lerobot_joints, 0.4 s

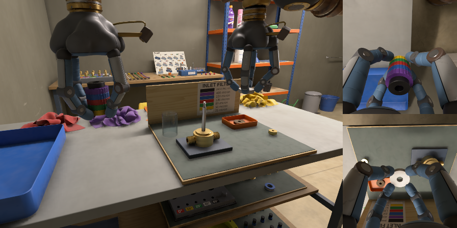R joints 35 79 -86 116 81 -99 49, 584 -70 212, 0 -1 -100, 86 51 0, 41, tips 0 -30 178, 30 0 179, 0 31 178, -30 0 179. L joints -41 80 87 112 -81 -97 -41, 622 358 210, 0 0 -100, -87 -49 0, 41, tips 0 30 179, 31 0 179, 0 -30 179, -30 1 179. Torso joints 402. Camera 202 439 331, 80 -50 -33, -53 -85 -2
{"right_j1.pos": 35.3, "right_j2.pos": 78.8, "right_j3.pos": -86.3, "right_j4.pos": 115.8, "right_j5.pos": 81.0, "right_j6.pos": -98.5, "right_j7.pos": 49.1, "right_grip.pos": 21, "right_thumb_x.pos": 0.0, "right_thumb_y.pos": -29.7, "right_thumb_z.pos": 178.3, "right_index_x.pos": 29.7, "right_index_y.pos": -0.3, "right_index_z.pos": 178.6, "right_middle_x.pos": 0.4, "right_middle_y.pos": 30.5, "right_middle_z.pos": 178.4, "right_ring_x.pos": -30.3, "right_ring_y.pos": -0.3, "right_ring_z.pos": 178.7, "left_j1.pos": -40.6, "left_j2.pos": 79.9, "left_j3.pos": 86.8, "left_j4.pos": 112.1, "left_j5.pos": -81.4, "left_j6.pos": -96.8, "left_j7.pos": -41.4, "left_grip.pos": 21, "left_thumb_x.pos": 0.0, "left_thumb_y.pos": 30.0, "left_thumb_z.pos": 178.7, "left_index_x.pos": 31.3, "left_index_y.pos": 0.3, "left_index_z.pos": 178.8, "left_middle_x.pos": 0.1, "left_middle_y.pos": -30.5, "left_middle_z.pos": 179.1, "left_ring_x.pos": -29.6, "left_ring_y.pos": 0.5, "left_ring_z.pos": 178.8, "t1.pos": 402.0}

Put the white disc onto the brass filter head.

{"right_j1.pos": 24.2, "right_j2.pos": 79.7, "right_j3.pos": -84.8, "right_j4.pos": 104.2, "right_j5.pos": 80.7, "right_j6.pos": -97.5, "right_j7.pos": 48.0, "right_grip.pos": 13, "right_thumb_x.pos": 0.0, "right_thumb_y.pos": -22.2, "right_thumb_z.pos": 174.6, "right_index_x.pos": 17.6, "right_index_y.pos": 0.0, "right_index_z.pos": 173.1, "right_middle_x.pos": -0.5, "right_middle_y.pos": 19.7, "right_middle_z.pos": 173.5, "right_ring_x.pos": -18.1, "right_ring_y.pos": 0.0, "right_ring_z.pos": 173.1, "left_j1.pos": -40.7, "left_j2.pos": 79.9, "left_j3.pos": 86.9, "left_j4.pos": 112.2, "left_j5.pos": -81.4, "left_j6.pos": -96.8, "left_j7.pos": -41.5, "left_grip.pos": 13, "left_thumb_x.pos": 0.0, "left_thumb_y.pos": 24.1, "left_thumb_z.pos": 175.8, "left_index_x.pos": 22.2, "left_index_y.pos": -0.3, "left_index_z.pos": 174.8, "left_middle_x.pos": 1.3, "left_middle_y.pos": -19.8, "left_middle_z.pos": 174.3, "left_ring_x.pos": -22.6, "left_ring_y.pos": -1.5, "left_ring_z.pos": 175.8, "t1.pos": 403.0}
